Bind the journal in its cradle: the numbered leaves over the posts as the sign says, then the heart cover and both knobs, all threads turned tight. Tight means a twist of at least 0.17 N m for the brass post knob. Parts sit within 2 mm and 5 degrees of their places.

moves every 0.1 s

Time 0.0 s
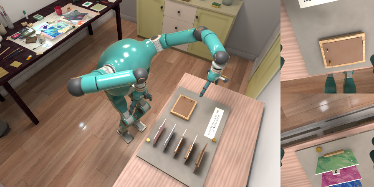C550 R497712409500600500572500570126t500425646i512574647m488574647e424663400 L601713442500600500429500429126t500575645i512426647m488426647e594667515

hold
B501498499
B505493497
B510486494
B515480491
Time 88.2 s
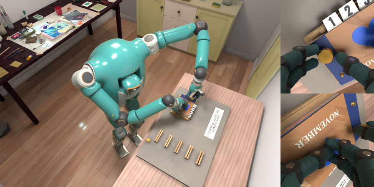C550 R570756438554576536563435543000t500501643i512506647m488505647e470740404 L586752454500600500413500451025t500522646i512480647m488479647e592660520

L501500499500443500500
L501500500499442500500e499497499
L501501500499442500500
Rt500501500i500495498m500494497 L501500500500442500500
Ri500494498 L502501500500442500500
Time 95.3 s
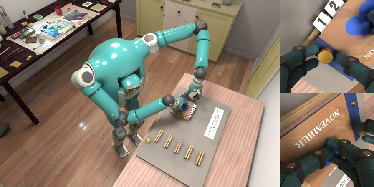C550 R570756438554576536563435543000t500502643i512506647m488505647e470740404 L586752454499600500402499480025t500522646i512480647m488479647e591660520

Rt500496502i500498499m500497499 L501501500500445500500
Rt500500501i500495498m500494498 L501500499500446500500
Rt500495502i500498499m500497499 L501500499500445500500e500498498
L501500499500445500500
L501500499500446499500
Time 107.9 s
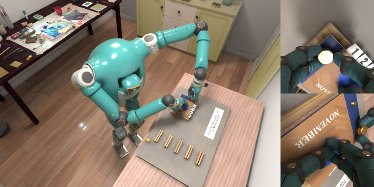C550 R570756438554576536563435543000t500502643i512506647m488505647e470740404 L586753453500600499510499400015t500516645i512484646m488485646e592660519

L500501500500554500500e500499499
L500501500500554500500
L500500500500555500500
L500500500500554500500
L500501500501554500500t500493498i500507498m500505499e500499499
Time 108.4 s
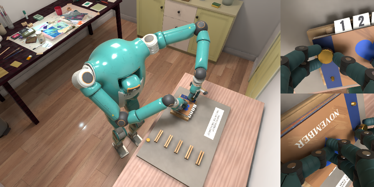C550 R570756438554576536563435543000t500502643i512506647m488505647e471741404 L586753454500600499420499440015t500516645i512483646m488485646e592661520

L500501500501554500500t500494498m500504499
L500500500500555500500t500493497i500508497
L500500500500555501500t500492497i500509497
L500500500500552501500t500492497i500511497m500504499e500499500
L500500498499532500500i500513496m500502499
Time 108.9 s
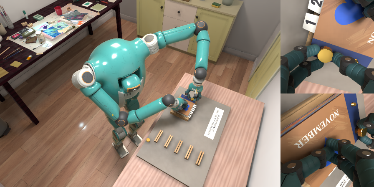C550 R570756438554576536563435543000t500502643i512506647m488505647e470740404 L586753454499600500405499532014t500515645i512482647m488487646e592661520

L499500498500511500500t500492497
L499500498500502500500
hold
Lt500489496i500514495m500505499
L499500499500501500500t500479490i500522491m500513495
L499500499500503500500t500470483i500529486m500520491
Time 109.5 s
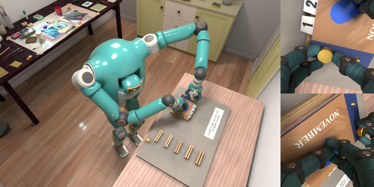C550 R570756438554576536563435543000t500502643i512506647m488505647e470741404 L586753454500600500407500536013t500514645i512482647m488487646e592660520

L500500498500506501500i500530485
L500500498499510501500
L500499499499516500500
L499499499500522500500
L499500498500524500500
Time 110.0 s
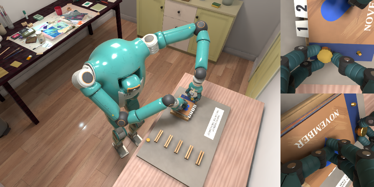C550 R570756438554576536563435543000t500502643i512506647m488505647e470741404 L586753455500600500419500558011t500514645i512482647m488488645e592661520

L499500498500524500500
L499499499500525501500
L499499499500525501500e499496498
L499500499500524500500
L498500499500523500500
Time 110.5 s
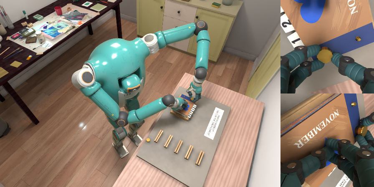C550 R570756438554576536563435543000t500502643i512506647m488505647e470740404 L587753455500600500452500588011t500514645i512483647m488488645e591660520

L498500499500515501500
hold
hold
L498499499500511500500
L499499499500522500500
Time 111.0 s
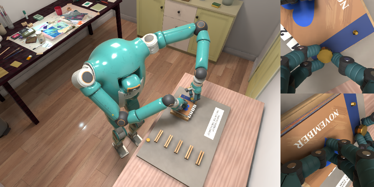C550 R570756438554576536563435543000t500502643i512506647m488505647e470740404 L587753455500600500470500595011t500514645i512483647m488488645e591661520

L499500499501525500500
L498499499501523500500
L498499499500516501500
hold
Li500531484m500517492
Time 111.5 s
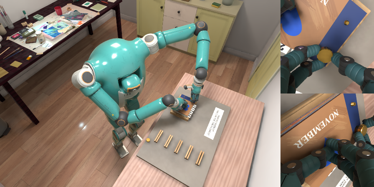C550 R570756438554576536563435543000t500502643i512506647m488505647e470740404 L587753455500600500501500600011t500514645i512482647m488489645e592661520

hold
Lt500478488i500524489m500513494
Lt500492497i500509497m500504498
Lt500501500i500499500m500499500
L497498500t500502500i500498500m500498500
L497497500t500503500i500497500m500497500
L498497500t500503500i500497500m500496500
L498496500t500513500i500489500m500485500
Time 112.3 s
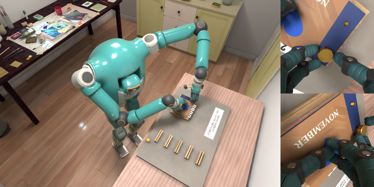C550 R570756438554576536563435543000t500502643i512506647m488505647e470740404 L586752454500600500502500600022t500519645i512478647m488483646e592661520

L499490500i500492500m500484500
L500484499500499500500t500509500
L501481493500496500500m500496500
L503482483500492500500
L506484465500484500500e503494469
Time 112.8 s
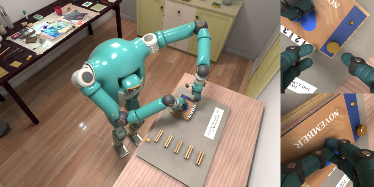C550 R570756438554576536563435543000t500502643i512506647m488505647e470740404 L587743449500600500492500600043t500530645i512471647m488470646e591659520

L507487450500477500500e504496454
L505489443500473500500e502499447
L501490442500470500500e498499446
L495490442499468499500e493498446
L489493444499467499500e489499447
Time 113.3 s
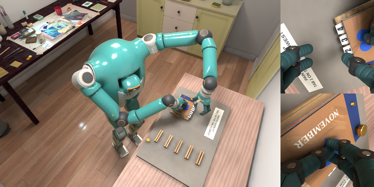C550 R570756438554576536563435543000t500502643i512506647m488505647e470741404 L588738418500600500441500581042t500530645i512471647m488470646e591657491

L482494445499465500500
L475497447500464500500
L467499452500463500500
L461502457499462499500
L455504463499461499500e474497461
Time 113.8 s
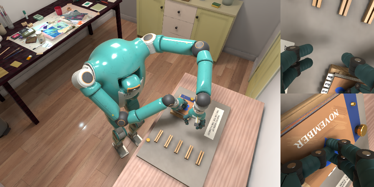C550 R570756438554576536563435543000t500502643i512506647m488505647e470740404 L570737391500600501403500523042t500530645i512471647m488470646e580658464

L452506469499462500500e472496465
L448508476499463500500e473497469
L446510482499464500500e473497473
L444514489500465500500
L444513493499466500500
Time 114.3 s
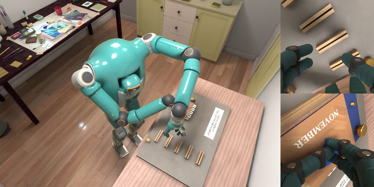C550 R570756438554576536563435543000t500502643i512506647m488505647e470740404 L541742381500600500410500456042t500530645i512471647m488470646e565656447

L444515498499468500500
L445515503500469500500
L448515506500471500500
L452515508499474501500
L465511507499481501500
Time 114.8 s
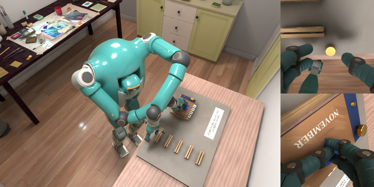C550 R570756438554576536563435543000t500502643i512506647m488505647e470740404 L512750383500600500445500416042t500530645i512471647m488471646e549655437

L478507505500488500500e484496493
L489504502500494500500
hold
L501499500
hold
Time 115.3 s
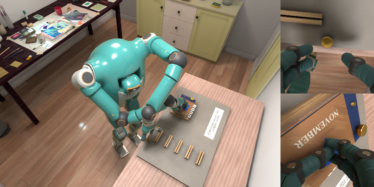C550 R570756438554576536563435543000t500502643i512506647m488505647e470740404 L508752384500600500452500412042t500530645i512471647m488471646e545654435

L501501500t500496500i500505499m500503500
L502507499t500495500i500506499m500504500
L503514498m500504500
L503522497t500495500i500505500m500504500
L504526497t500495500i500504500m500504500
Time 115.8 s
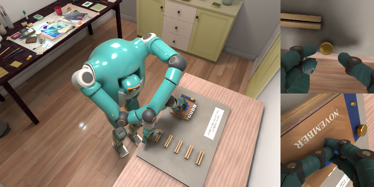C550 R570756438554576536563435543000t500502643i512506647m488505647e470740404 L509759383500600500452500412031t500524645i512477646m488475646e545658434

L503521498i500504500m500504500
L501513500t500495500i500504500m500504500
L500507500t500496500i500504500m500504500
Lt500496500i500504500m500504500
Lt500496500i500504500m500504500
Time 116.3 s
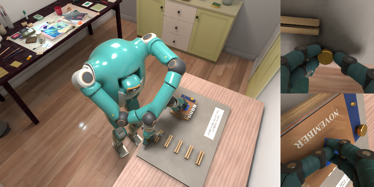C550 R570756438554576536563435543000t500502643i512506647m488505647e470740404 L510764383500600500452500412018t500517645i512483646m488481646e544663432

Lt500496500i500504500m500504500
Lt500499500i500499500m500499500
L500498500t500493497i500505498m500505498
L500488500t500486494i500510496m500510496
L503476500500498500500t500482491i500515494m500515494
L517468500500490500500t500483492m500514495
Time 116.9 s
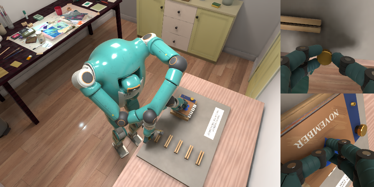C550 R570756438554576536563435543000t500502643i512506647m488505647e470740404 L511757383500600500455500411014t500514644i512485646m488482646e545659434

L533466500500482500500m500514495
L548473500500475501500
L555484503500471501500e524487519
L558489506500470500500
L557489508500470500500
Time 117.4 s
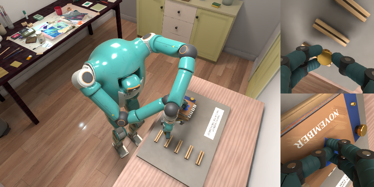C550 R570756438554576536563435543000t500502643i512506647m488505647e470740404 L539746385500600499504499400013t500514644i512485646m488482646e558649444

L556491512501470500500
L557492516500469500500
L556492520500468500500
L553492524500468500500
L552494528500467499500
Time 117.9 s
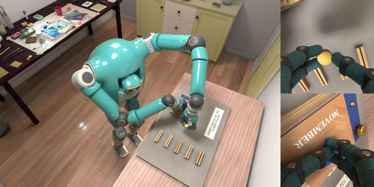C550 R570756438554576536563435543000t500502643i512506647m488505647e470740404 L569741396500600500561500421013t500514644i512485646m488483646e571646458

L548495532500467500500
L544496538500465500500e524499539
L540497544500463500500e527504546
L532499549501462500500e523503549
L522500553501461500500e519502553
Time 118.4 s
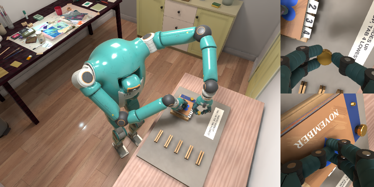C550 R570756438554576536563435543000t500502643i512506647m488505647e470740404 L590740419500600500598500479013t500514644i512485646m488483646e583645481

L510501556500460500500e515502557
L498502558500462500500e510502558
L487503557501465500500e506505556
L478504552501468500500e503509553
L473503547500471500500
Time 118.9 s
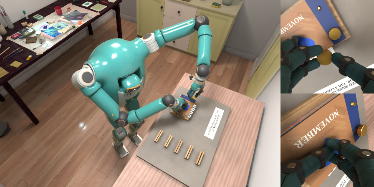C550 R570756438554576536563435543000t500502643i512506647m488505647e470740404 L584741449500600500590500544013t500514644i512485646m488483646e588647513

L472503542500475500500
L477503531501482500500
L485502519501489501500e499508518
L493501509501494501500e501506511
hold
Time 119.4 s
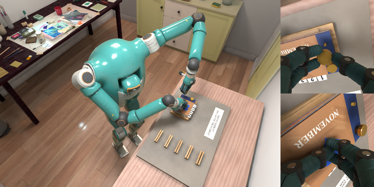C550 R570756438554576536563435543000t500502643i512506647m488505647e470741404 L575741462500600500576500565013t500514644i512485646m488483646e587651527

hold
hold
hold
hold
L500509500500490500500
L500517499499480500500
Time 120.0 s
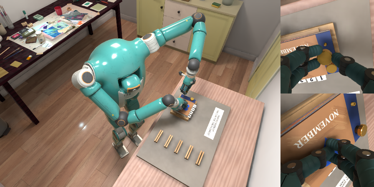C550 R570756438554576536563435543000t500502643i512506647m488505647e470740404 L575743462500600501572500569013t500514644i512485646m488483646e587651526

L500521499499477500500
L500520500500480500500
L500516500500488500500
L501511500500498500500
L501505500500511500500
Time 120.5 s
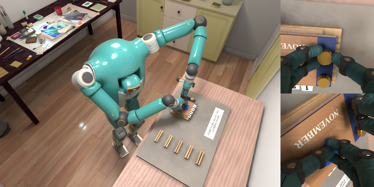C550 R570756438554576536563435543000t500502643i512506647m488505647e470740404 L574752462500600500551500586013t500514644i512485646m488483646e589654522

L501502499500524500500
L502501499500539500500e500499499
L502501498500551500500
L501501498501556500500e500497495
L501501498501557500500
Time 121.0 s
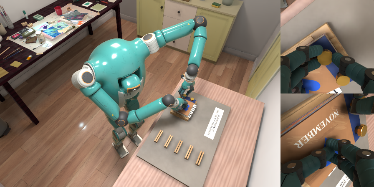C550 R570756438554576536563435543000t500502643i512506647m488505647e470740404 L575752461500600500596500527013t500515644i512486645m488483645e589653522

L501501497500558500500
L500501497500557500500
L499502497500557500500e501500497
L499501498501557500500
L499501498501557500500e500498495
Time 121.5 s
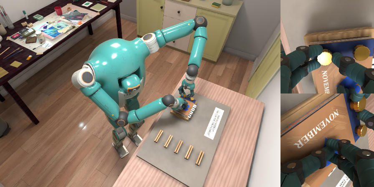C550 R570756438554576536563435543000t500502643i512506647m488505648e470740404 L575752460500600500569500427013t500515644i512486645m488483645e589654521

L498501498500557500500
L498501499500557500500
L498501499500557500500e500500497
L497501500500556500500
L497501500501558500500
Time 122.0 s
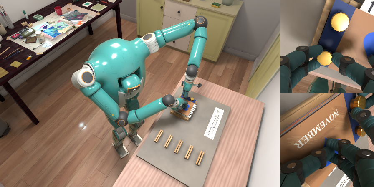C550 R570756438554576536563435543000t500502643i512506647m488506648e470740404 L574752460500600500468500405013t500514644i512485645m488483645e589653520

L498501501501557500500
L498501501501557501500e500499500
L499501502501557501500
L499501502500557500500e499499501
L500501502500556500500
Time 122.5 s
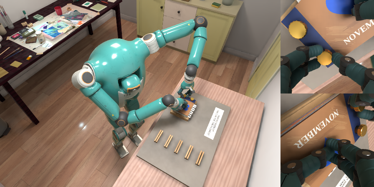C550 R570756438554576536563435543000t500502643i512506647m488505648e470740404 L573752460500600499401500484013t500514644i512486645m488483645e589653521

L500501502501557501500
L501501502501557501500e499499499
L501501502501557500500
L501501502501556500500
L501501502501557500500e501506504
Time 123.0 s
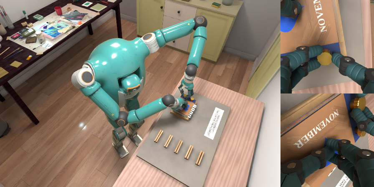C550 R570756438554576536563435543000t500502643i512506647m488505647e470740404 L573752461500600500440500580013t500514644i512486645m488483645e589653521

L502501501501557501500
L502501501501553501500
L501501500500533500500
L501501500500512500500
hold
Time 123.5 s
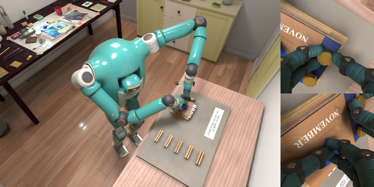C550 R570756438554576536563435543000t500502643i512506647m488505647e470740404 L574752462500600500509500600013t500515644i512486645m488483645e589655523

hold
L501500499500498500500t500488496i500510497m500510497
L501499499500497500500t500496499i500503499m500504499
L501499499500497500500t500501500i500499500m500499500
L501500499500497500500t500502499i500498500m500498500
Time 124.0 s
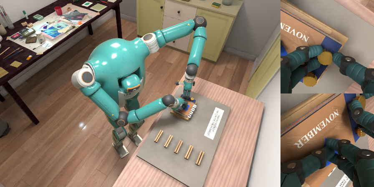C550 R570756438554576536563435543000t500502643i512506647m488505647e470740404 L574752461500600500507500600016t500516645i512485646m488483646e589655523

L501500499500494500500t500502499i500497500m500497500
L501500499500488500500
L500500500500470500500m500499500
L499500500500452500500m500502500e500498499
L499500500500444500500t500499500
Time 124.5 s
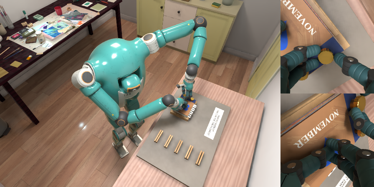C550 R570756438554576536563435543000t500502643i512506647m488505647e470740404 L574752461500600500462500592020t500519644i512482646m488480646e589655522

L499500499499443500500
L500500499499442499500e500499499
L500501499500442500500
L500501499500442500500
L500500499499442500500e500500500
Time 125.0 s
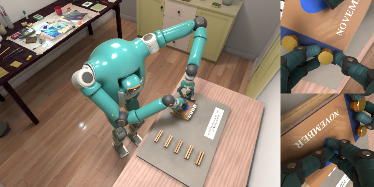C550 R570756438554576536563435543000t500502643i512506647m488505647e470740404 L574752461500600500400500509019t500518645i512482646m488482646e590655522

L500500499499442500500
L500500499499442500500
L501500499500442500500e500499498
L501500499500442500500
L501500499500442500500
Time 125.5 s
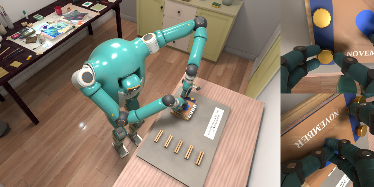C550 R570756438554576536563435543000t500502643i512506647m488505647e470740404 L574752460500600500447500415019t500518645i512482646m488482646e590655522

L501501500500442500500e500498498
L502501500499442499500
L502500500499442499500
L501500500499442500500
L501500500500442500500e500498498
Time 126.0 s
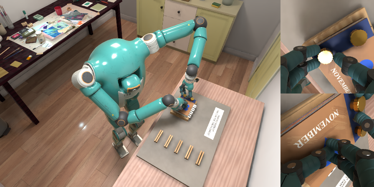C550 R570756438554576536563435543000t500502643i512506647m488505647e470740404 L575752460500600499551499414019t500518645i512482646m488482646e590655522

L501500501500442500500
L501500501499442500500
L501501501499443500500
L500501501500443500500e500498499
L500500501500441500500
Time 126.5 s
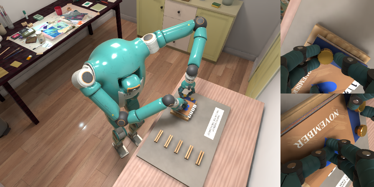C550 R570756438554576536563435543000t500502643i512506647m488505647e470740404 L575752461500600500600500506019t500518645i512482646m488482646e590655522

L500500501499442500500
L499500501499442500500
L499500501500446500500e500499500
L500500500500467500500
L500500499500488500500
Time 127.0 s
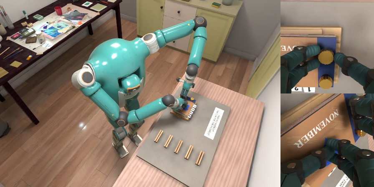C550 R570756438554576536563435543000t500502643i512506647m488505647e470740404 L575752461500600500553500585020t500518645i512482646m488482646e589655523

L500501500
hold
Lt500502501i500503501m500502501
L500500500500502500500m500503501
L501500500500503500500i500504501m500504501
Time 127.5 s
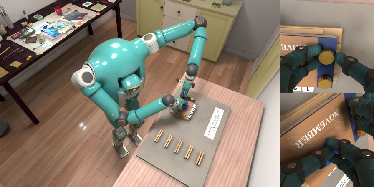C550 R570756438554576536563435543000t500502643i512506647m488505647e470740404 L574752461500600500553500585019t500520645i512483647m488483647e590655523

L501500500500503500500i500505500m500505500
L501500500500504500500t500498499i500502499m500502499
L501501501500507500500t500494498i500505498m500504498
L501502501500513500500t500490497i500507497m500506497
L501502500500531500500i500508497m500507497
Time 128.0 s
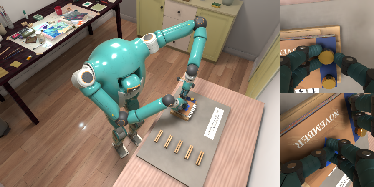C550 R570756438554576536563435543000t500502643i512506647m488505647e470740404 L575752461500600500568500574015t500517645i512485647m488485646e590655523

L501502499501549500500i500509497m500508497e501498498
L501501499501557500500
L501501499501558500500
L501501499500558500500t500492497i500508497m500507498e499499497
L500501498501559500500
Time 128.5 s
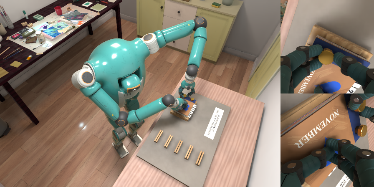C550 R570756438554576536563435543000t500502643i512506647m488505647e470740404 L575752461500600500597500475015t500517645i512485647m488485646e590655522

L500501498501558500500
Ri500494497m500494497 L500501499501558501500
Rt500501500 L500501499500558501500e500499499
L500501499500558500500
Ri500495498 L499500499500558500500
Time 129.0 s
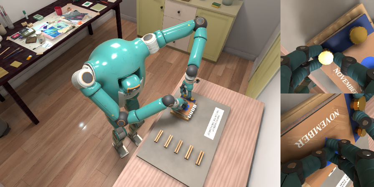C550 R570756438554576536563435543000t500502643i512506647m488506647e470741404 L574753460500600500522500402015t500517645i512485646m488485646e590655521

L499501499500558500500e500499499
L499501499500558500500
L499500499500558500500
L499501500501558500500e500499499
L499501500501558500500
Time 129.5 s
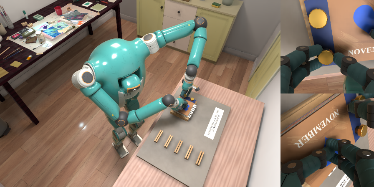C550 R570756438554576536563435543000t500502643i512506647m488506647e470740404 L574753460501600500422500437015t500517645i512485646m488485646e590655521

L499500500500558501500
L500501500500558501500e500500502
L500501500501559500500
L500500501501558500500e499498498
L500500501500557501500
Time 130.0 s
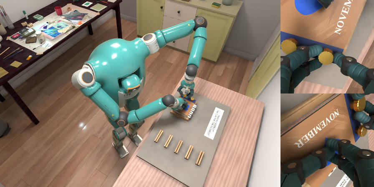C550 R570756438554576536563435543000t500502643i512506647m488505647e470740404 L574752461500600500409500541015t500517645i512485646m488485646e590655522

L500501501500558501500
L500501501501558500500
L501500500501558500500e500498498
L501500500501559500500
L501500500500554500500
